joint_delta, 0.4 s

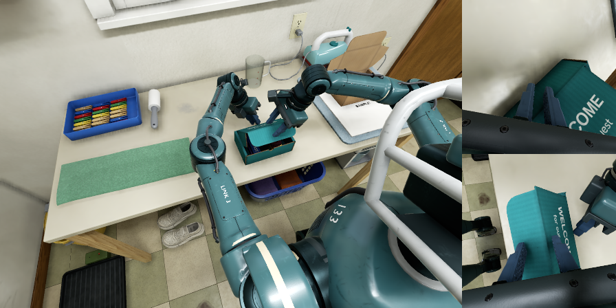R joints 90 26 -76 102 88 -82 -17, 463 -2 157, 16 34 -93, 98 0 18, 42. L joints 89 6 -96 39 123 -81 -20, 584 7 61, -19 -45 -87, -70 -56 44, 16. Torso joints 360. Base. Camera 74 274 705, 52 -16 -84, -33 -94 -2

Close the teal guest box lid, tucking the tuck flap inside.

R494537459641307551591499 L498499502489499490482500 B500500500
